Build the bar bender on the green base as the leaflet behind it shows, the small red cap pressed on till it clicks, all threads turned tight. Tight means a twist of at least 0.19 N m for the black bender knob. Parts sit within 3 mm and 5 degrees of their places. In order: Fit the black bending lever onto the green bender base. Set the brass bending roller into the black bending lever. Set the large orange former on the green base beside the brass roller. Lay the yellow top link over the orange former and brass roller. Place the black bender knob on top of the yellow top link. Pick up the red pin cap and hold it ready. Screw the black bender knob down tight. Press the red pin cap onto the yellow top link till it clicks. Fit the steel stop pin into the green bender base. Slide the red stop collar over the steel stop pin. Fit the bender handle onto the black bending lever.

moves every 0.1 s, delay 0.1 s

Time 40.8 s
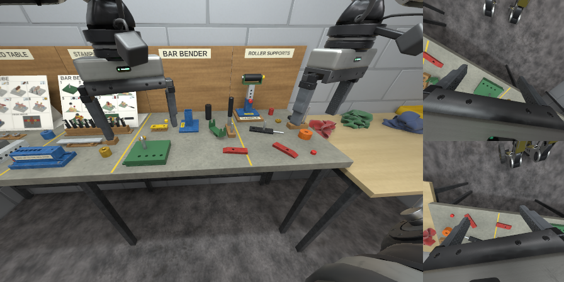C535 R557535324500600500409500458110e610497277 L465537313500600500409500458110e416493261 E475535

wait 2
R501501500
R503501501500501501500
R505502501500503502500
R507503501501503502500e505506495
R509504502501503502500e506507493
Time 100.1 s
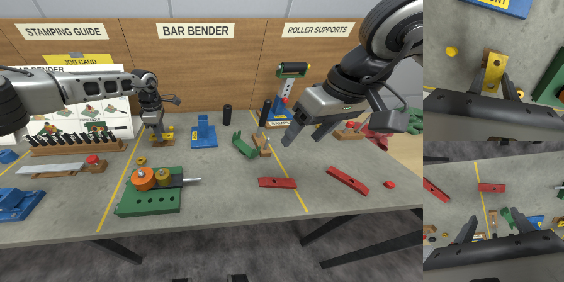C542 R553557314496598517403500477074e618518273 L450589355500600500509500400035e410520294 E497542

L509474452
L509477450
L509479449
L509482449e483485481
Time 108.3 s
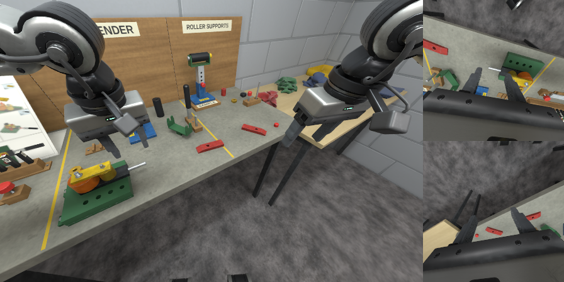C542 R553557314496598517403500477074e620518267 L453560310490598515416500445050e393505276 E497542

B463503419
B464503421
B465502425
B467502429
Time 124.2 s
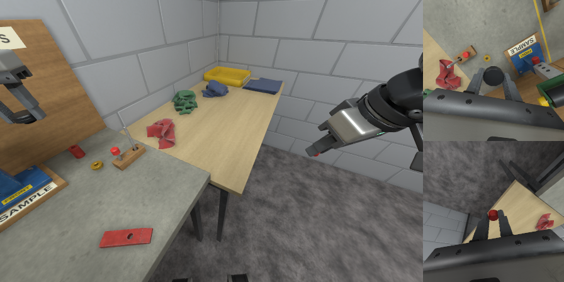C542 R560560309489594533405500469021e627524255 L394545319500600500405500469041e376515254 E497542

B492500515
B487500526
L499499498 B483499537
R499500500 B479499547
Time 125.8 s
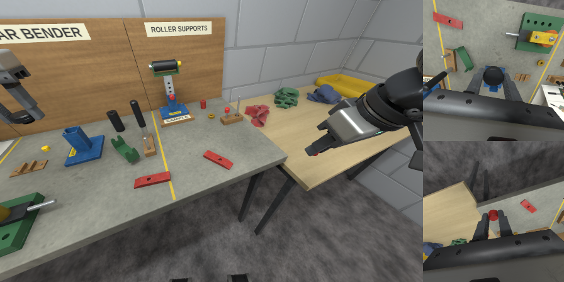C542 R560560309489594532405500468021e627524256 L394545319500600500405500468041e376515254 E497542

B478499548
R501501500 L501500501 B482499539
L501500501 B487500529
L501500501 B492500518
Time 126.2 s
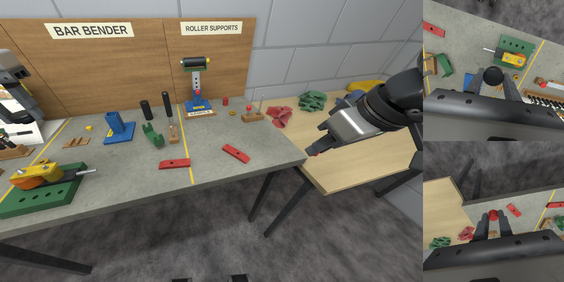C542 R560560309489594532405500468021e627524255 L394545319500600500405500468041e376515256 E497542

B497500508
R501500500 L501501502 B500500507
L501500501 B503500516
B505500529
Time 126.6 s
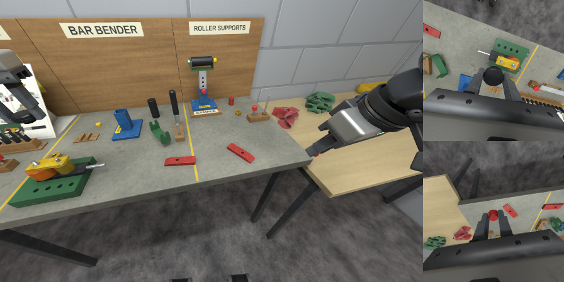C542 R560560309489594532405500468021e627524255 L394545319500600500405500468041e376515254 E497542

R499500501 B506500541
L499500499 B507501551
R499500500 B508501560
B510501567
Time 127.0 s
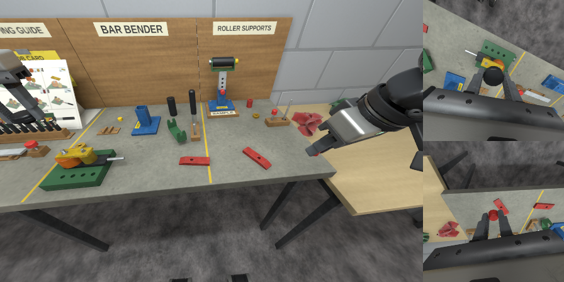C542 R560560309489594532405500468021e627524256 L394545319500600500405500468041e376515254 E497542

L499500500 B511500573
B511501576
R500500500 B511501577
B511501576
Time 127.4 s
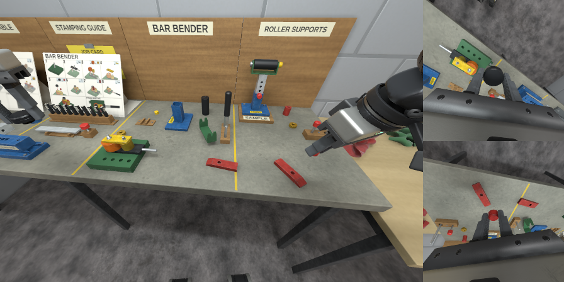C542 R560560309489594532405500468021e627524256 L394545319500600500405500468041e376515254 E497542

B511501573
B510501569
B509500562
B507500554
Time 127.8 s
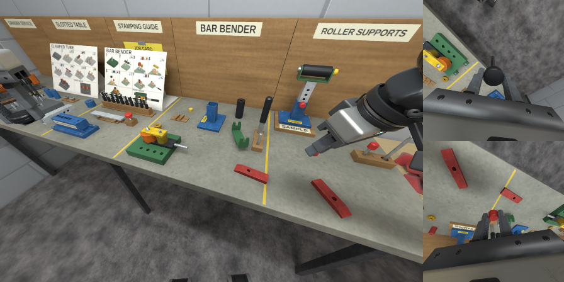C542 R560560309489594532405500468021e627524256 L394545319500600500405500468041e376515254 E497542

B506500544
L501500500 B505500533
B503500521
R501500500 L501500501 B501500509
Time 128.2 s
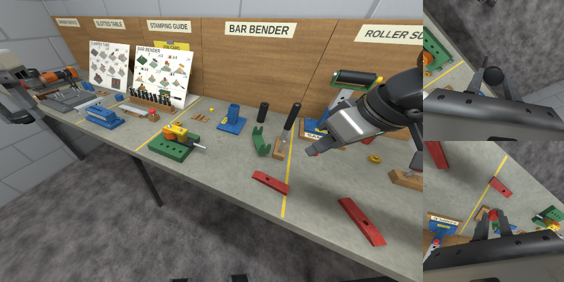C542 R560560309489594532405500468021e627524256 L394545319500600500405500468041e376515254 E497542

R501500499 L501499501
R501500499
L501500500500501500500
hold
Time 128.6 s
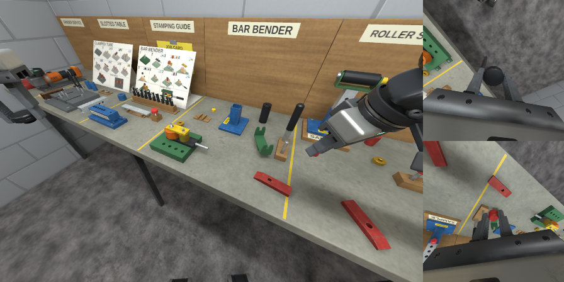C542 R560560309489594532405500468021e627524255 L394545319500600500405500469041e376515254 E497542

hold
hold
L505501503500496500500
L511503507500491500500
L517505511500487500500
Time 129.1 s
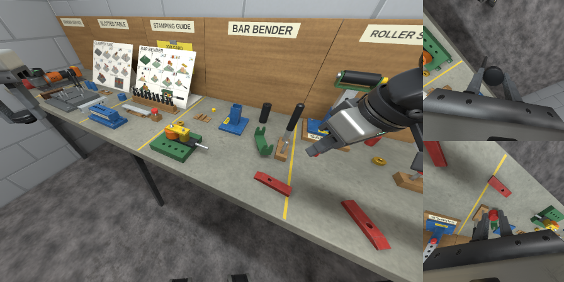C542 R560560309489594532405500468021e627524256 L396545320500600500406500465041e377514256 E497542

L521507514500484500500
L523507515500483500500
L523507515500482500500
L523508515500482500500
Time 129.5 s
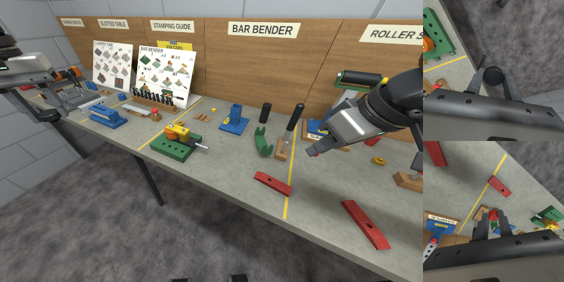C542 R560560309489594532405500468021e627524255 L405548326500600499417499444041e380513263 E497542

L523508515501482500500
L523508515501482500500
L523507515500482499500
L523507515500481499500e514494517
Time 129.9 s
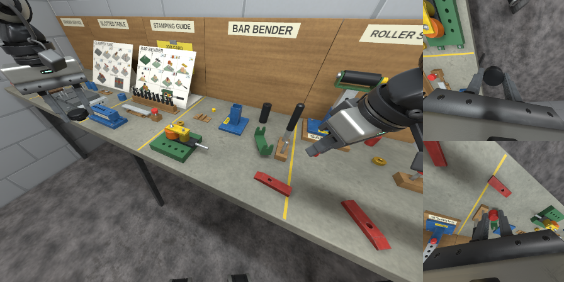C542 R560560309489594532405500468021e627524256 L415552333500600500435500424041e385512270 E497542

L523508515500481500500
L522508515501482500500
L522509515500482500500
L523508515500482500500
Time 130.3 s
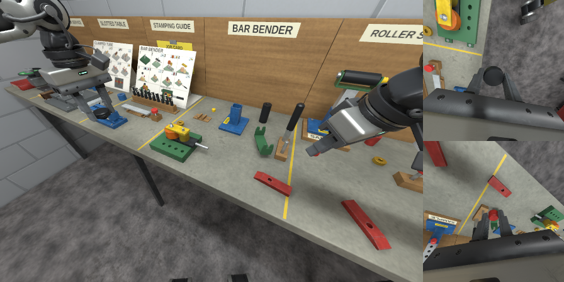C542 R560559309489594532405500468021e627524256 L425555339500600500459500409041e392510278 E497542

L524508515500482500500
L523508515500482500500
L522509515500482500500
L522509514501482500500
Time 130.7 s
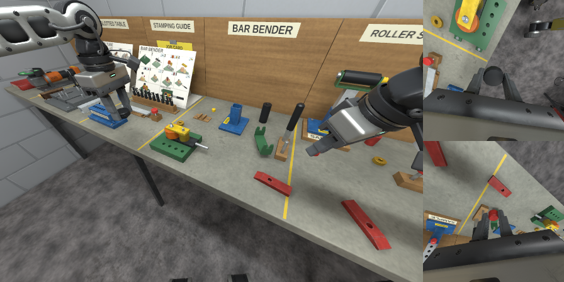C542 R560559309489594532405500468021e627524256 L435559346500600499485499401041e400510285 E497542

L523509514501482500500
L523509515500482500500
L522510515500481500500
L522510515500481500500
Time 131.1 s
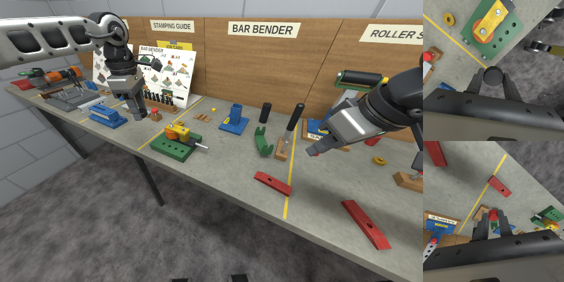C542 R560559309489594532405500468021e627524256 L445563352500600499513499401041e409511292 E497542

L522511514500482500500
L522511514501482500500
L520511514501483500500
L517511511500486500500
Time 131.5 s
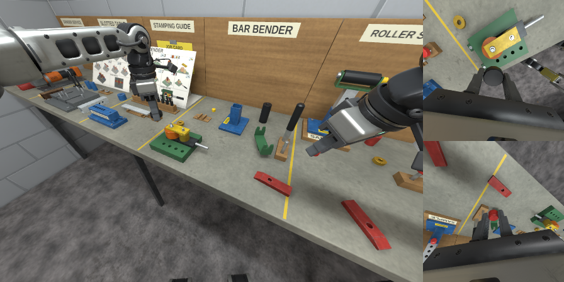C542 R560559309489594532405500468021e627524256 L454567359500600500540500408041e419514297 E497542

L514510509500488500500
L511511507500492500500
L509511506501495500500
L505507504
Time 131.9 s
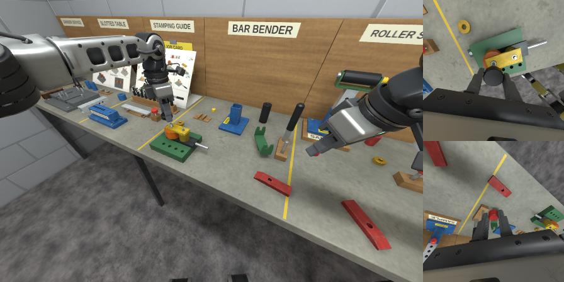C542 R560559309489594532405500468021e627524256 L460572362500600500554500416041e425517300 E497542

hold
L500500500
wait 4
L499503500499500500500
L499507500
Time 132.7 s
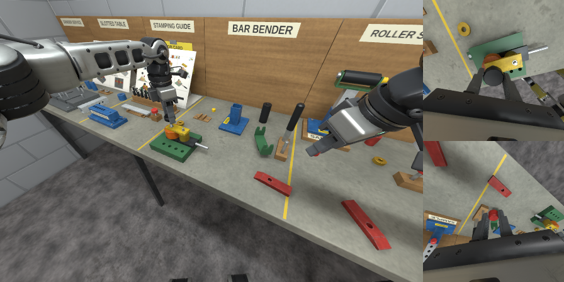C542 R560559309489594532405500468021e627524256 L461574363500600500555500416041e425517300 E497542

L499508500
L499507500
L498504500
L498502499e498498499
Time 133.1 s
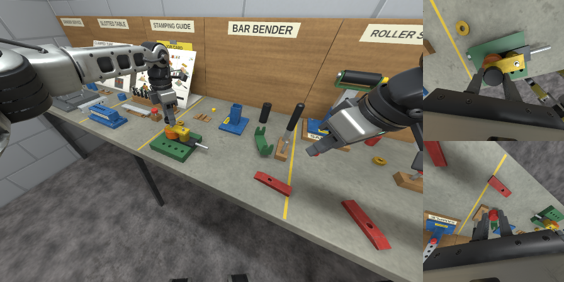C542 R560559309489594532405500468021e627524256 L460577363500600500555499416041e425519300 E497542

L500501499e501495500
L502501499e502498500
L503501500
L502501502
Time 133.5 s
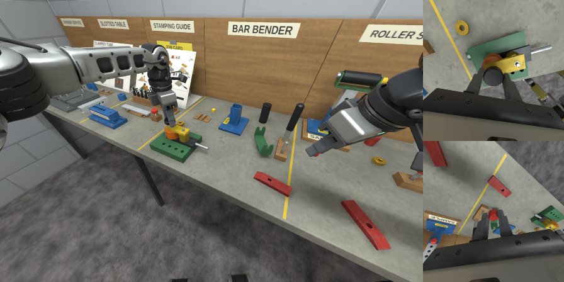C542 R560560309489594532405500468021e627524256 L460577363500600500555500416041e425518300 E497542

L500501502
L498501501
L498501500
L499502499
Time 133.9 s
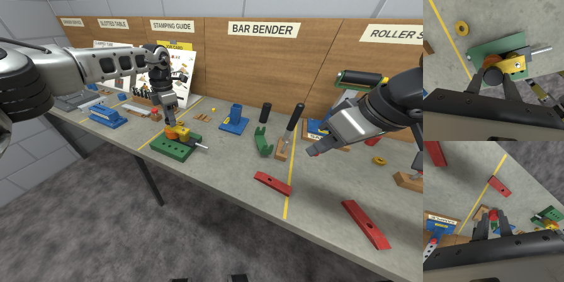C542 R560559309489594532405500468021e627524256 L460578363500600499555499416041e426518301 E497542

L500503499
L500503500500503500500
L500501500500520500500
L500501500500538500500
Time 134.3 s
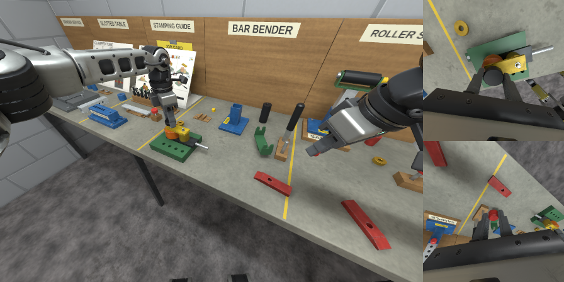C542 R560559309489594532405500468021e627524256 L460578363500600500550500413041e425519301 E497542

L500501500500546500500
L500501500500547499500
L500501500500548499500
L500501500500548500500
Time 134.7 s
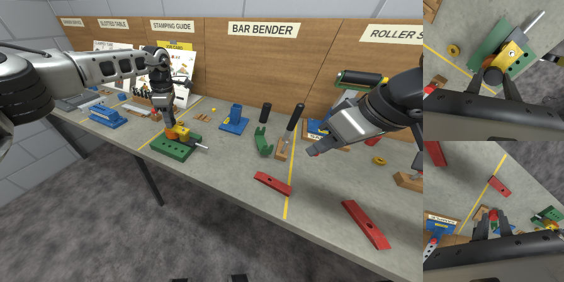C542 R560560309489594532405500468021e627524256 L460578363500600500494500400041e425520301 E497542

L500501500500548500500
L500501500500548499500
L500501500500548499500
L500501500500548500500
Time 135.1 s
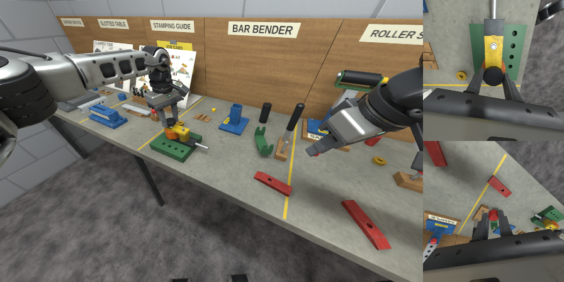C542 R560560309489594532405500468021e627524256 L460579363500600500424500435041e425522301 E497542

L500501500500548499500
L500501500500548499500
L500501500500548499500e499498499
L500501500500544499500
